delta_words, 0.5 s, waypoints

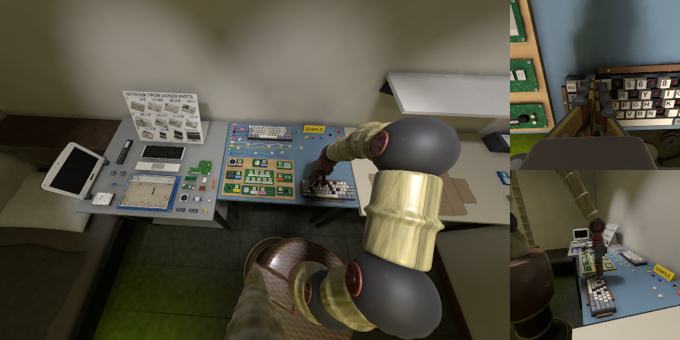R 316 872 371, 0 100 0, 100 0 -6, 0. Base. Camera 919, 0 89 45, 100 0 0

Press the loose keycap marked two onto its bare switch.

R down 10 tipaway 0 open 1 B500501500
